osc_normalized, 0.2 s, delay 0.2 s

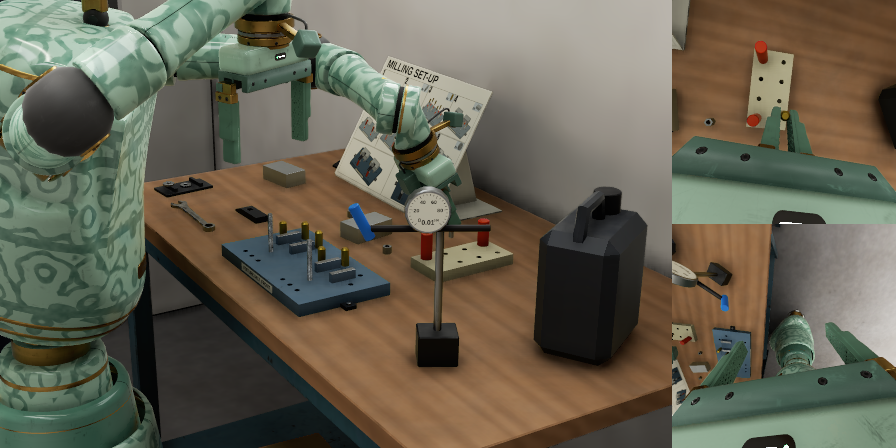R 397 -334 333, -1 1 -100, -61 -79 0, 110. L 645 31 99, 40 20 -90, 46 -89 1, 11. Base. Camera 525 -1628 716, -3 93 -35, 100 3 -1

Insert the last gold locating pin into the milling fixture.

[0.000, 0.000, 0.000, 0.000, 0.000, 0.000, -1.00, -0.271, -0.090, -0.051, 0.000, 0.001, 0.039, 1.00, 0.000, 0.000, 0.000]
